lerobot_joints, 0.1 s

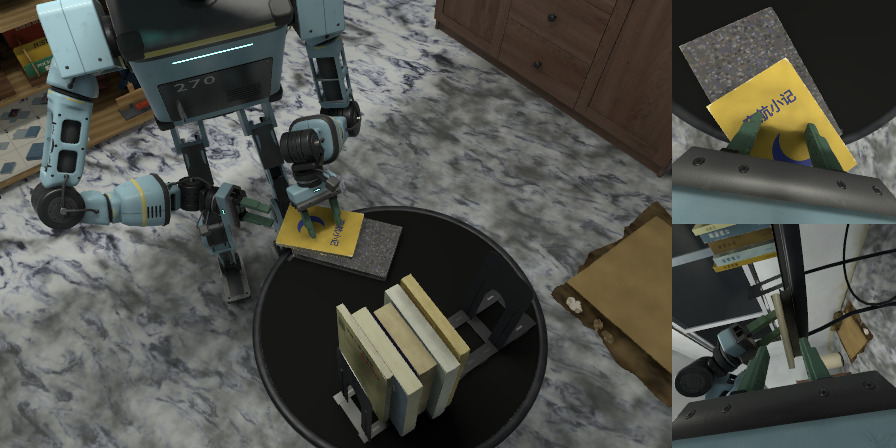R joints 66 34 -112 111 -80 -55 24, 331 20 28, 66 76 -1, 0 -1 -100, 43. L joints 35 9 -33 126 -7 -107 -139, 427 137 46, 43 7 -90, 17 -99 0, 60. Torso joints 373. Base. Camera 1188 -82 1100, -57 19 -80, 35 94 -3
{"right_j1.pos": 66.1, "right_j2.pos": 33.6, "right_j3.pos": -112.2, "right_j4.pos": 111.4, "right_j5.pos": -80.4, "right_j6.pos": -54.5, "right_j7.pos": 24.4, "right_grip.pos": 39, "left_j1.pos": 35.4, "left_j2.pos": 9.3, "left_j3.pos": -33.0, "left_j4.pos": 126.4, "left_j5.pos": -7.2, "left_j6.pos": -107.1, "left_j7.pos": -139.2, "left_grip.pos": 54, "t1.pos": 373.3, "forward.pos": 0.0, "left.pos": 0.0, "turn_left.pos": 0.0}

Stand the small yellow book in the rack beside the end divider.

{"right_j1.pos": 66.6, "right_j2.pos": 31.6, "right_j3.pos": -111.0, "right_j4.pos": 109.4, "right_j5.pos": -78.9, "right_j6.pos": -53.5, "right_j7.pos": 24.6, "right_grip.pos": 39, "left_j1.pos": 36.1, "left_j2.pos": 8.5, "left_j3.pos": -32.4, "left_j4.pos": 127.6, "left_j5.pos": -6.3, "left_j6.pos": -109.6, "left_j7.pos": -139.8, "left_grip.pos": 54, "t1.pos": 373.4, "forward.pos": 0.0, "left.pos": 0.0, "turn_left.pos": 0.0}
